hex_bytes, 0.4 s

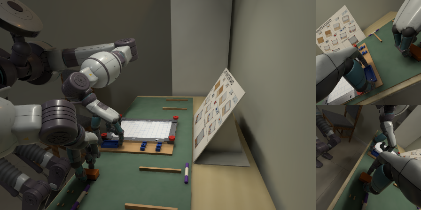R -242 419 568, 0 100 0, 16 0 99, 20, tips 21 30 153, 23 86 155, 8 54 93. L -208 416 747, 0 100 0, -99 0 14, 41, tips 22 -17 153, 22 -101 155, 9 -56 79. Base. Camera 1242, -1 34 94, 100 4 0

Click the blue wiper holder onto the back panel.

800800800800800800D5B8008008008008008008008008007FF801837800800800CCF8096AA7AC8279437B480080E813800800800
